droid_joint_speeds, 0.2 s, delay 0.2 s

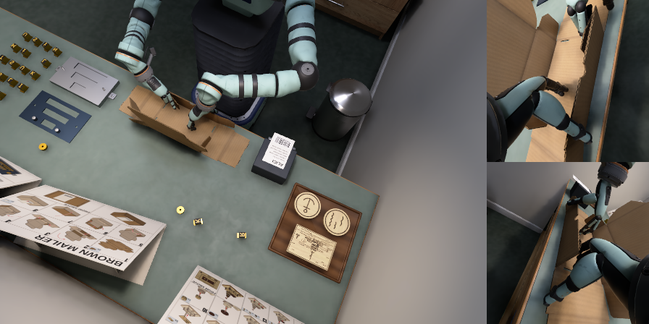R joints 52 15 -17 88 91 -110 8, 528 -30 17, -11 4 -99, 32 95 0, 61, tips 13 -11 103, 13 90 103, 5 36 62. L joints 78 52 -64 96 99 -88 52, 538 141 31, -29 21 -93, -78 52 36, 81, tips 13 11 103, 18 -87 105, 4 -88 105. Torso joints 175. Base. Camera 977 441 1022, -34 -9 -93, -46 88 8

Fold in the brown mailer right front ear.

[-0.02, 0.24, 0.14, 0.00, 0.00, 0.02, -0.32, 0.22, 0.000, 0.000, 0.000, 0.004, -0.005, 0.003, 0.000, 0.000, 0.000, 0.00, 0.00, 0.00, 0.00, 0.00, 0.00, 0.00, 0.00, 0.000, 0.000, 0.000, 0.000, 0.000, 0.000, 0.000, 0.000, 0.000, 0.000, 0.000, 0.000, 0.00]
